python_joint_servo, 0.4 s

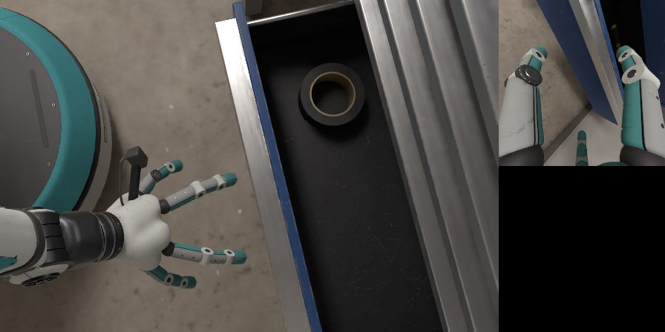R joints 49 57 115 126 36 -94, 491 -315 209, 65 -3 -76, 13 -98 15, 158, tips 0 -90 147, 86 -28 147, 53 73 147, -53 73 147, -85 -28 147. Torso joints 538. Camera 555 -351 1027, 4 12 -99, 97 -23 1
arm.servo_j([0.856, 1.000, 2.014, 2.202, 0.629, -1.642])
arm.gripper.move(0.158)
arm.move_thumb(0.000, -0.090, 0.147)
arm.move_index(0.086, -0.028, 0.147)
arm.move_middle(0.053, 0.073, 0.147)
arm.move_ring(-0.053, 0.073, 0.147)
arm.move_little(-0.085, -0.028, 0.147)
torso.move(0.538)

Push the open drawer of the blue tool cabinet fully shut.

arm.servo_j([0.833, 1.176, 1.873, 2.216, 0.605, -1.765])
arm.move_index(0.085, -0.028, 0.147)
